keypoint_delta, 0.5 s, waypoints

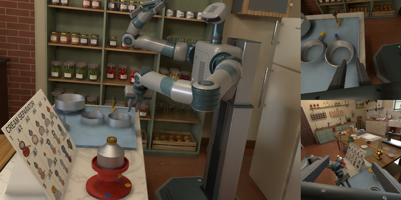R -37 4 1614, -35 33 -88, -86 27 44, 128. L -45 477 1439, -17 79 59, 97 2 25, 26. Base. Camera 601, 3 28 96, 100 -9 0

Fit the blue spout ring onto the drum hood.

R500500500500500500500500500 L506515535492489512494491507 B500500500
